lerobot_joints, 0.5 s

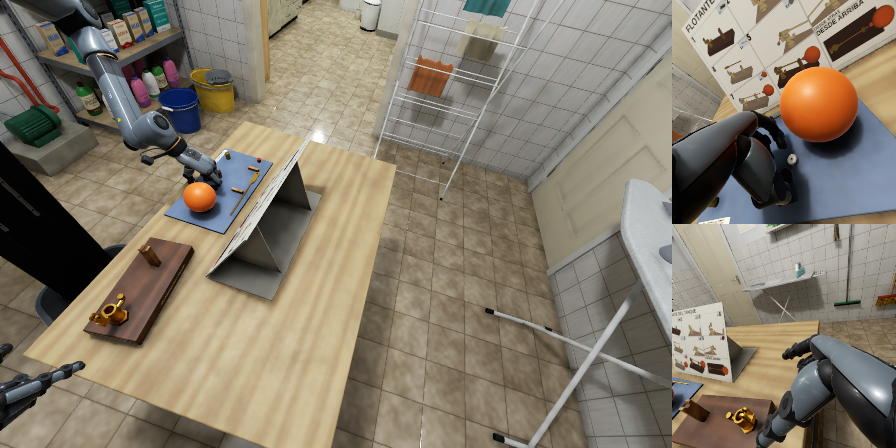R joints 26 35 -29 84 86 -53 11, 590 -87 964, -32 70 -64, 93 35 -9, 71, tips 17 -13 122, 29 105 124, 6 44 75, -13 40 66. L joints -37 46 -20 108 -17 -42 86, 317 414 808, 0 -1 -100, -82 -57 0, 15, tips 18 -24 107, 26 -69 109, 6 -44 75, -13 -40 67. Torso joints 805. Base. Camera 978 66 1510, -27 56 -78, 81 57 13
{"right_j1.pos": 25.6, "right_j2.pos": 35.2, "right_j3.pos": -29.1, "right_j4.pos": 84.1, "right_j5.pos": 86.2, "right_j6.pos": -52.5, "right_j7.pos": 11.1, "right_grip.pos": 74, "right_thumb_x.pos": 16.6, "right_thumb_y.pos": -13.2, "right_thumb_z.pos": 121.7, "right_index_x.pos": 29.0, "right_index_y.pos": 105.1, "right_index_z.pos": 123.8, "right_middle_x.pos": 5.6, "right_middle_y.pos": 43.8, "right_middle_z.pos": 75.3, "right_ring_x.pos": -13.1, "right_ring_y.pos": 40.5, "right_ring_z.pos": 66.4, "left_j1.pos": -36.6, "left_j2.pos": 46.2, "left_j3.pos": -19.9, "left_j4.pos": 107.5, "left_j5.pos": -17.2, "left_j6.pos": -42.4, "left_j7.pos": 85.5, "left_grip.pos": 16, "left_thumb_x.pos": 17.5, "left_thumb_y.pos": -24.3, "left_thumb_z.pos": 107.5, "left_index_x.pos": 26.0, "left_index_y.pos": -68.7, "left_index_z.pos": 108.6, "left_middle_x.pos": 5.6, "left_middle_y.pos": -43.9, "left_middle_z.pos": 74.7, "left_ring_x.pos": -13.1, "left_ring_y.pos": -40.4, "left_ring_z.pos": 66.7, "t1.pos": 804.8, "forward.pos": 0.0, "left.pos": 0.0, "turn_left.pos": 0.0}

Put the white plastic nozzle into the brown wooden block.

{"right_j1.pos": 25.6, "right_j2.pos": 35.2, "right_j3.pos": -29.1, "right_j4.pos": 84.1, "right_j5.pos": 86.2, "right_j6.pos": -52.5, "right_j7.pos": 11.1, "right_grip.pos": 74, "right_thumb_x.pos": 16.7, "right_thumb_y.pos": -13.2, "right_thumb_z.pos": 121.8, "right_index_x.pos": 29.1, "right_index_y.pos": 105.2, "right_index_z.pos": 124.1, "right_middle_x.pos": 5.6, "right_middle_y.pos": 43.8, "right_middle_z.pos": 75.2, "right_ring_x.pos": -13.2, "right_ring_y.pos": 40.5, "right_ring_z.pos": 66.5, "left_j1.pos": -34.7, "left_j2.pos": 44.8, "left_j3.pos": -20.7, "left_j4.pos": 104.7, "left_j5.pos": -17.8, "left_j6.pos": -41.6, "left_j7.pos": 85.5, "left_grip.pos": 16, "left_thumb_x.pos": 17.6, "left_thumb_y.pos": -24.1, "left_thumb_z.pos": 107.5, "left_index_x.pos": 25.8, "left_index_y.pos": -68.8, "left_index_z.pos": 108.7, "left_middle_x.pos": 5.6, "left_middle_y.pos": -43.7, "left_middle_z.pos": 74.0, "left_ring_x.pos": -13.1, "left_ring_y.pos": -40.4, "left_ring_z.pos": 66.8, "t1.pos": 804.8, "forward.pos": -0.1, "left.pos": 0.0, "turn_left.pos": 0.0}
